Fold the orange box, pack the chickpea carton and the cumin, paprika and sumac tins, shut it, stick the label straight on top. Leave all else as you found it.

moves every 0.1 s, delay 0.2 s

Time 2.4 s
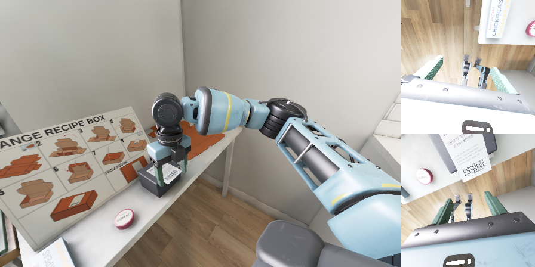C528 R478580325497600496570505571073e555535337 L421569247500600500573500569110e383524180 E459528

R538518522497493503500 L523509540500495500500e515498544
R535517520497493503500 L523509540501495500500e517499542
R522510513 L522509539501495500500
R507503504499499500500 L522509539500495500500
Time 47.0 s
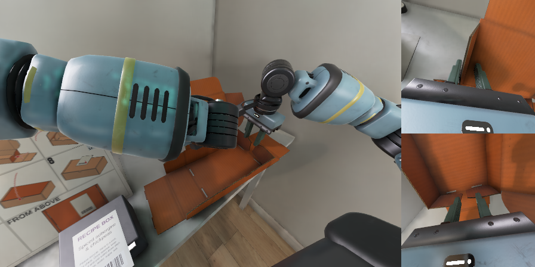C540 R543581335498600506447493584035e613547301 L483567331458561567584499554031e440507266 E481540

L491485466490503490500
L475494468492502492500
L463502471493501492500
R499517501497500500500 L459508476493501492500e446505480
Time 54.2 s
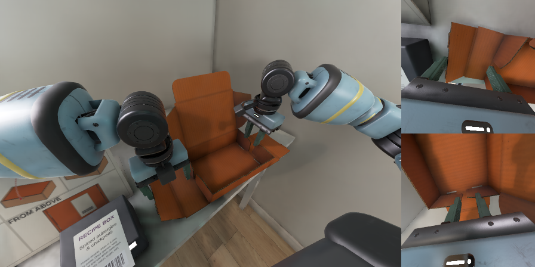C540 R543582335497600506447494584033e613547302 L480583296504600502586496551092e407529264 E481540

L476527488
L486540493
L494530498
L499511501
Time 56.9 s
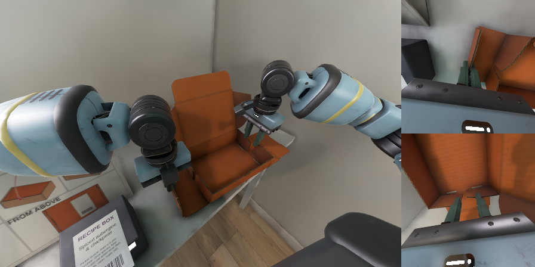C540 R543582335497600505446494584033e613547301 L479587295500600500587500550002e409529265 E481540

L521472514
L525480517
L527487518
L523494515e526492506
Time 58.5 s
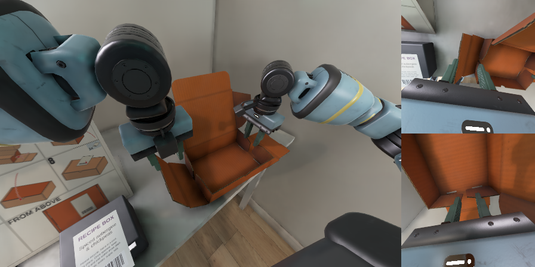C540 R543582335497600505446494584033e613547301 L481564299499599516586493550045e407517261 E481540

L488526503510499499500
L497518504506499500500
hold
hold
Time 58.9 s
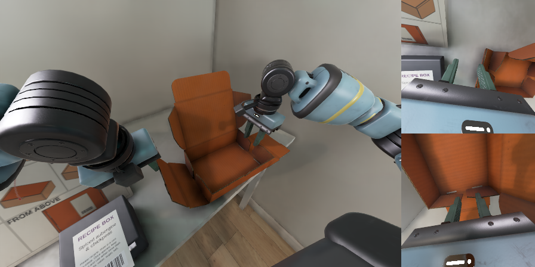C540 R543582335497600505446494584033e613547301 L466571296500593535585482549044e393520252 E481540

L500502503
L500503503
L498506503499499500500
L500510505500499499520
L518511513505499494500
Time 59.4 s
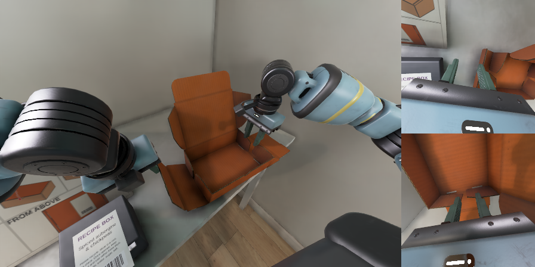C540 R543582335497600505446494584033e613547301 L466573296500593537585481549045e393521252 E481540

L537510523510499489533e516511516
L544510527511499486500e517514518
L544511527509500485500
L540508525507500487500
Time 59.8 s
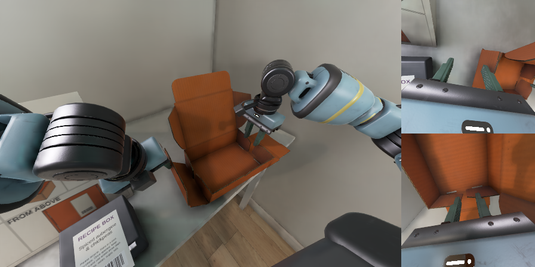C540 R543582335497600505446494584033e613547301 L473576301507589544582470549074e395525255 E481540

L535505522505501490491
L530505519502501496500e522506514
L524506516499500503486
L514509511498499511500
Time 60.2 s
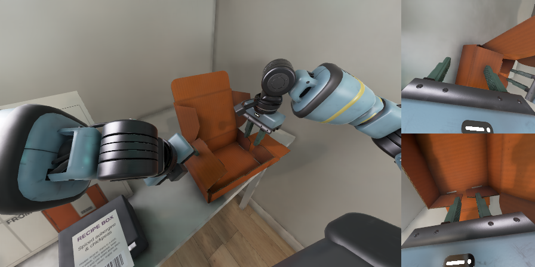C540 R543581335497600506446494584034e613547301 L490578310523581555574449544075e402532262 E481540

L505513505497497516494
L500515502497497518500
L498516501498498519495
L497516501498498519500e532490508
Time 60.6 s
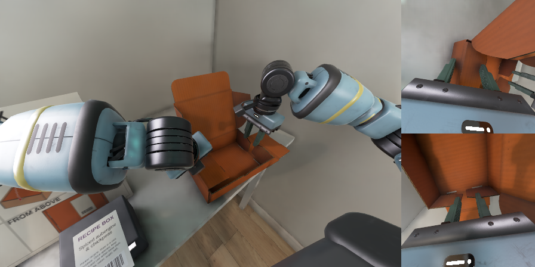C540 R543582335497600505446494584033e613547301 L496582314512584553579460546055e415530268 E481540

L496516500498498519490e532491506
L494515499498499519500e530494505
L493513498498500518490
L493509498498500511481
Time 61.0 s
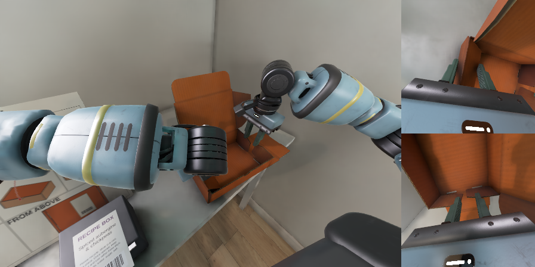C540 R543582335497600505446494584033e613547301 L495588314486585551585485550040e429526271 E481540

L492507497498499504478
L493504498499499501500
hold
hold
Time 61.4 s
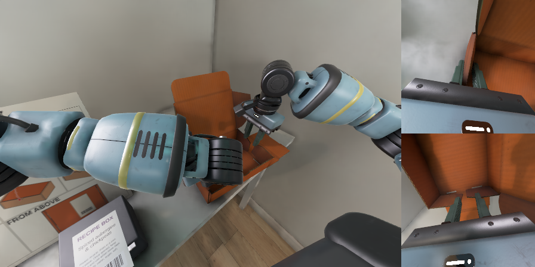C540 R543582335496600506446493584032e613547301 L493591312471582549586500550014e435526272 E481540

L498503501
L498509501
L498516501
L498520501
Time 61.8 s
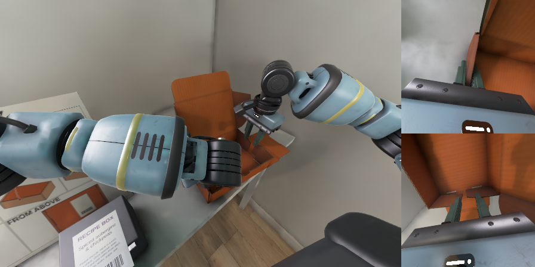C540 R543582335496600506446493584032e613547301 L492592312471582550586500550011e435526272 E481540

L498523501
L498522501
hold
hold
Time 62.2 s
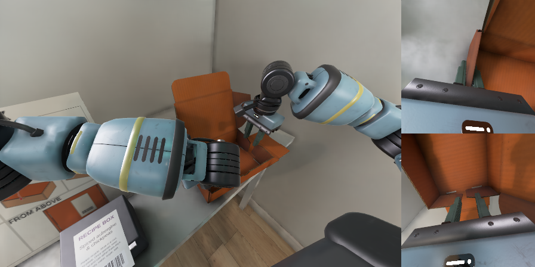C540 R543582336496600506446493584032e613547302 L492594312471582549586500551011e435528273 E481540

hold
hold
R504495500495506497508 L498520503502500501503
R506477499493511497500e495483504 L499521503500500500500
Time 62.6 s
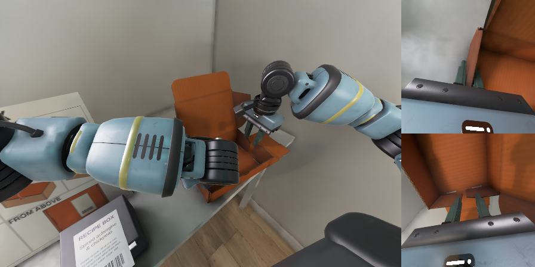C540 R543582336496600506446493584032e613547302 L493594312473584546586500551010e434529273 E481540

R507477501495516499500e500479500
R509488503498518499500
R511498504499518499500 L497516505
R512501505500518500500 L497514505
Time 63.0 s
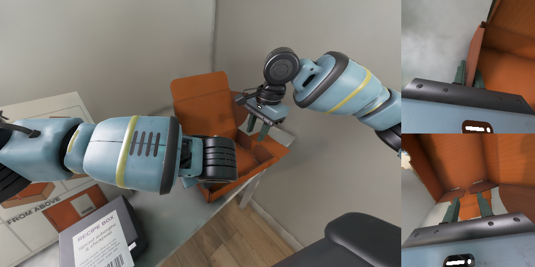C541 R545575335499600501459499591040e612542302 L493595311476587544586499551013e433529273 E481540

R512501505500519500500
R512501505500519500500
R512501506500518500500
R511501506500518500500
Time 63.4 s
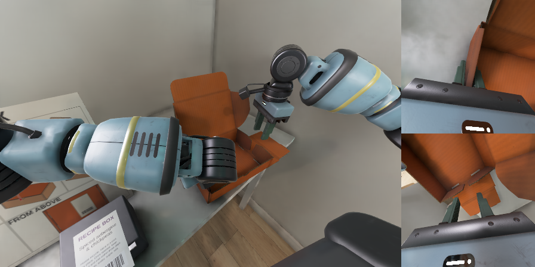C540 R550574336500600501486499599040e615541300 L493595311475586544586499551013e433529273 E481540

R511502506499518500500
R511503507499518500540
R511503507500518500540
R511503507500519501540
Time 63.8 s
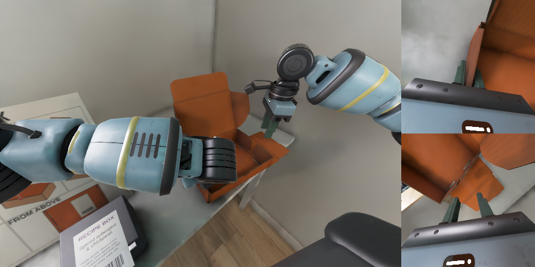C540 R555574337500600501511499599040e617542298 L493595311475586544586499551013e433529273 E481540

R510503508499519501528e505498496
R510504509498518501500e505497496
R510504509498517501500 Le506501501
R510505509498518501500
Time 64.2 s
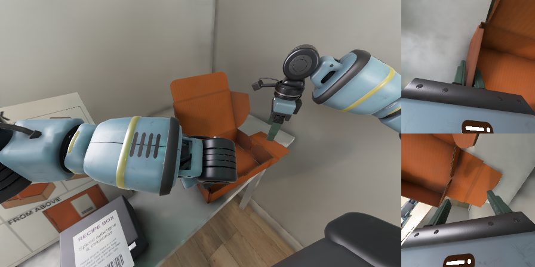C540 R560574340499600500542500591090e620541296 L493595311475586544586499551013e433529273 E481540

R509506509499518501500
R508507509499518501500 L497515504
R508507509498518501500
R507509509498518501500
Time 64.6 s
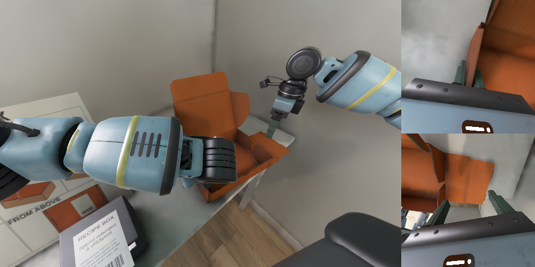C540 R564576343497600498565503576090e621541295 L493595311475586544586499551013e434528273 E481540

R507514509499516501500
R507521508499513501500
R505536506499507501500
R502546505500502500500
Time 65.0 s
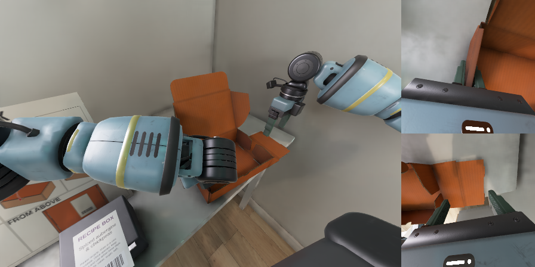C541 R567579346495600497581506558090e622542294 L493595311475586544586499551013e434528273 E481540

R501538503
R500523502
R500510501
hold
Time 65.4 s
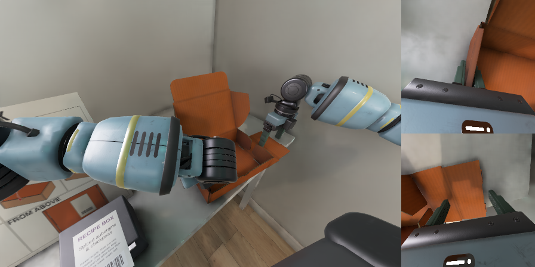C541 R569596348494600497586507550090e623547293 L493595311476586544586499551013e434528273 E481540

hold
R494504497499500501500
R489503494
R489502494
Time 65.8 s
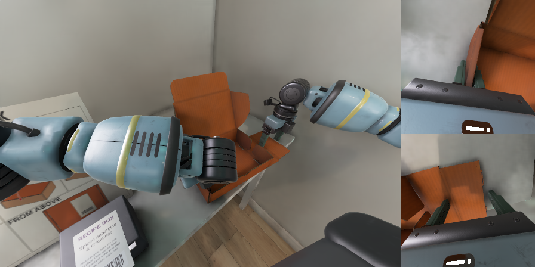C540 R569597348495600498586506550090e623548292 L493595311475586544586499551013e434528273 E481540

R493501497
R495494499
R494487498
R492482497
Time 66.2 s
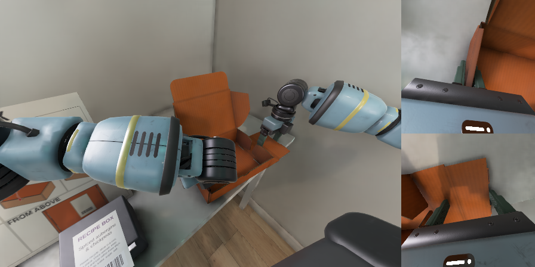C541 R566597346495600498586505550092e623548293 L493595311475586544586499551013e433528273 E481540

R490481496
R487482494
R484483492
R482485491e495493505
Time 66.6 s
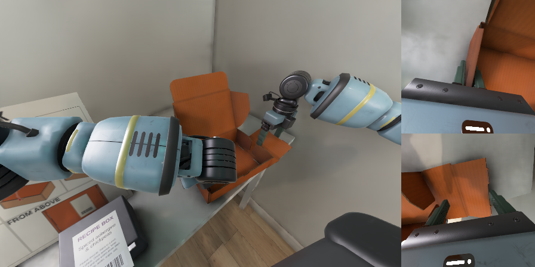C541 R565590345495600498587505550092e622546293 L493595311476586544586499550013e433528273 E481540

R485489493
R505496505
R524506516499500501500
R526526516
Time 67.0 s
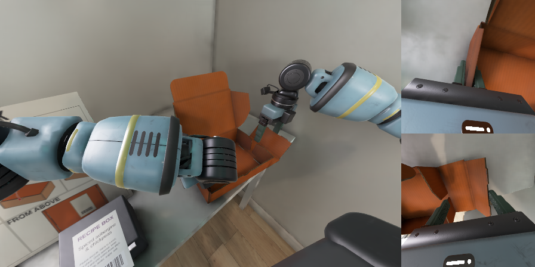C540 R559583342495600498586506550091e621543295 L493595311476586544586499550013e434528273 E481540

R517541511
R508531506
R502511503
R501502502
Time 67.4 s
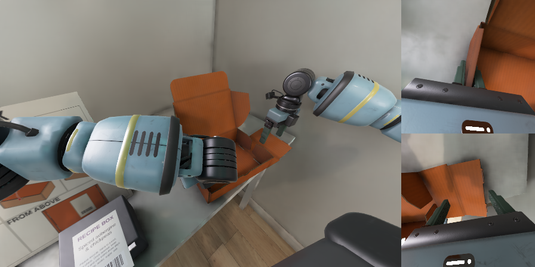C540 R568592347494600497586507550090e623546292 L493595311476586544586499550013e433528273 E481540

hold
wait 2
R499502502
R499502503
hold
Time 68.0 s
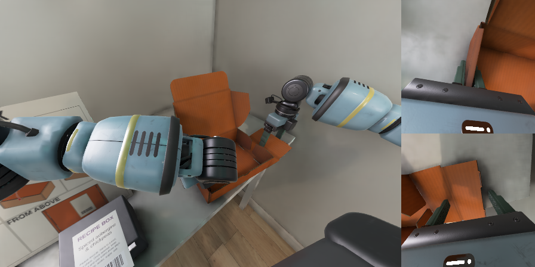C540 R569595348494600497586507550090e624547292 L493595311475586544586499550013e434528273 E481540

hold
hold
R495503499499500500490
R491502496499501500500
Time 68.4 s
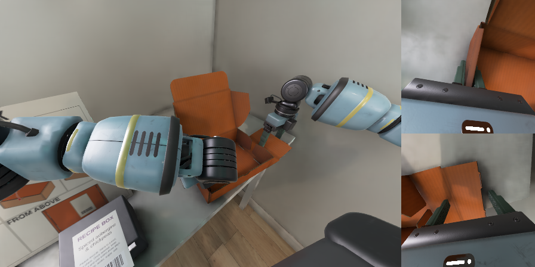C540 R569595348494600497586507550090e623547292 L493595311475586544586499550013e434528273 E481540

R490493496
R491483497500500500490
R489482496e496492504
R485487494500499499460
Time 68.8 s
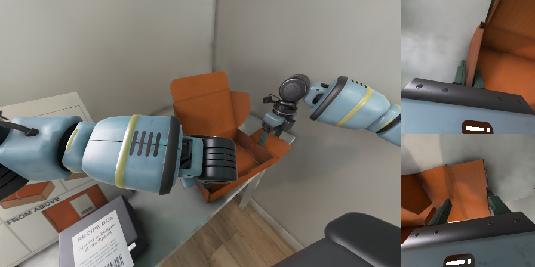C541 R566592346494600497587506549076e623547293 L493595311475586544586499550013e433528273 E481540

R488494495502500497460
R492501497502500496460
R496502500501500497460
R500502502500500499472
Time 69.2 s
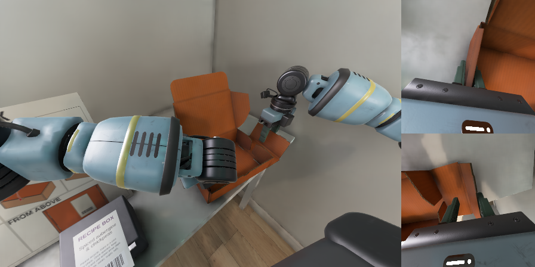C540 R562588344498600499587502549035e621545295 L493595311476586544586499550013e434528273 E481540

hold
R500500502
R497486500
R493472497
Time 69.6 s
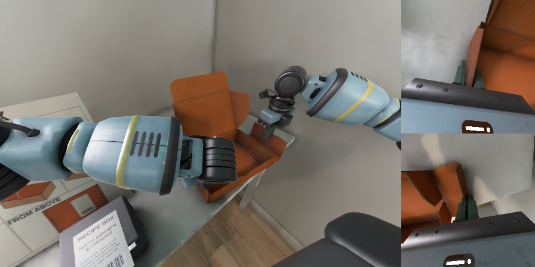C541 R562588344500600500587500550002e620545295 L493595311475586544586499550013e434528273 E481540

R486469494
R480472491
R475479488e487488510
R474486488e488491509
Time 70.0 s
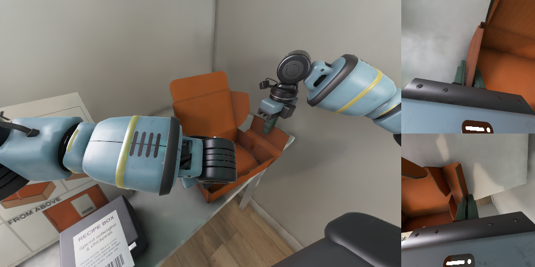C540 R557576341500600500587500549002e618542297 L493595311476586544586499550014e433528273 E481540

R478493490
R482497492
R489500496
R494501499499500501540
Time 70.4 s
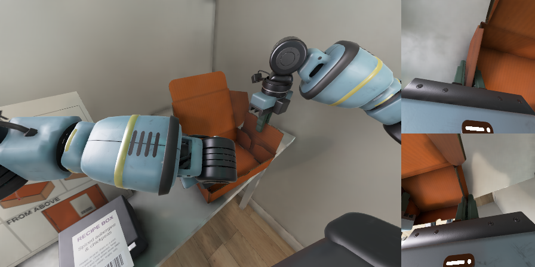C541 R547570335501600500587499549002e613539301 L493595311476586544586498550014e433528272 E481540

R499501502499500501540
R503499505500500501540
R515491513503500504540
R527483522506501508515
